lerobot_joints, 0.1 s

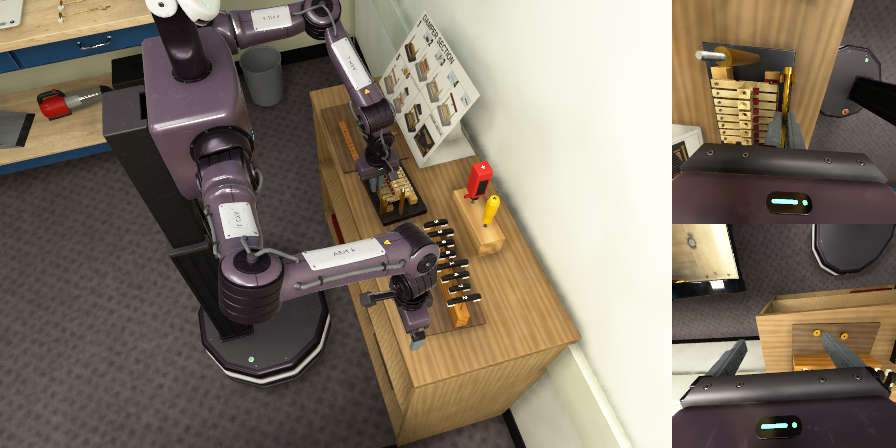R joints 4 108 -18 107 -71 14 106, 362 -497 212, 0 0 -100, 0 100 0, 110. L joints 93 1 -118 83 -62 6 -94, 448 -34 82, 0 0 -100, -100 -6 0, 7. Torso joints 840. Base. Camera 149 -869 1229, 11 54 -83, 96 -26 -4
{"right_j1.pos": 4.3, "right_j2.pos": 108.4, "right_j3.pos": -18.4, "right_j4.pos": 107.2, "right_j5.pos": -71.3, "right_j6.pos": 13.5, "right_j7.pos": 105.8, "right_grip.pos": 100, "left_j1.pos": 93.0, "left_j2.pos": 1.2, "left_j3.pos": -118.3, "left_j4.pos": 83.1, "left_j5.pos": -62.0, "left_j6.pos": 6.2, "left_j7.pos": -93.9, "left_grip.pos": 6, "t1.pos": 839.7, "forward.pos": 0.0, "left.pos": 0.0, "turn_left.pos": 0.0}

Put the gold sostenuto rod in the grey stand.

{"right_j1.pos": 4.4, "right_j2.pos": 108.4, "right_j3.pos": -18.6, "right_j4.pos": 107.2, "right_j5.pos": -71.3, "right_j6.pos": 13.5, "right_j7.pos": 105.8, "right_grip.pos": 100, "left_j1.pos": 93.1, "left_j2.pos": 1.2, "left_j3.pos": -118.3, "left_j4.pos": 83.1, "left_j5.pos": -62.1, "left_j6.pos": 6.3, "left_j7.pos": -93.9, "left_grip.pos": 17, "t1.pos": 839.7, "forward.pos": -0.1, "left.pos": 0.0, "turn_left.pos": 0.0}
